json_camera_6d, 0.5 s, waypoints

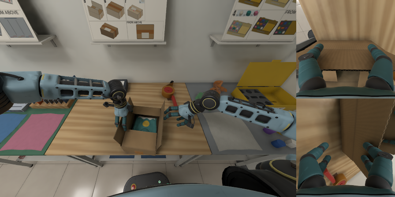R 136 114 558, -53 49 69, -83 -46 -31, 80, tips 19 -48 131, 19 49 131, -19 49 131, -19 -48 131. L -128 114 563, 0 66 75, 17 -74 65, 105, tips 19 60 131, 19 -60 131, -19 -60 131, -19 60 131. Base. Head -9 49. Camera 644, 0 -66 -75
{"right": {"position": [0.136, 0.114, 0.558], "rotation": [-0.162, 0.744, -0.648, -0.833, -0.455, -0.314], "gripper": 0.080, "thumb": [0.019, -0.048, 0.131], "index": [0.019, 0.049, 0.131], "middle": [-0.019, 0.049, 0.131], "ring": [-0.019, -0.048, 0.131]}, "left": {"position": [-0.128, 0.114, 0.563], "rotation": [-0.986, -0.127, 0.109, 0.167, -0.738, 0.654], "gripper": 0.105, "thumb": [0.019, 0.060, 0.131], "index": [0.019, -0.060, 0.131], "middle": [-0.019, -0.060, 0.131], "ring": [-0.019, 0.060, 0.131]}, "base": [0.000, 0.000, 0.000], "head": [-0.151, 0.851]}

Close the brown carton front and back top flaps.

{"right": {"position": [0.134, 0.113, 0.558], "rotation": [-0.162, 0.744, -0.648, -0.833, -0.455, -0.314], "gripper": 0.081, "thumb": [0.019, -0.048, 0.131], "index": [0.019, 0.048, 0.131], "middle": [-0.019, 0.049, 0.131], "ring": [-0.019, -0.048, 0.131]}, "left": {"position": [-0.126, 0.124, 0.575], "rotation": [-0.986, -0.127, 0.109, 0.168, -0.738, 0.654], "gripper": 0.105, "thumb": [0.019, 0.061, 0.131], "index": [0.019, -0.060, 0.131], "middle": [-0.019, -0.060, 0.132], "ring": [-0.019, 0.061, 0.131]}, "base": [0.000, 0.000, 0.000], "head": [-0.151, 0.851]}
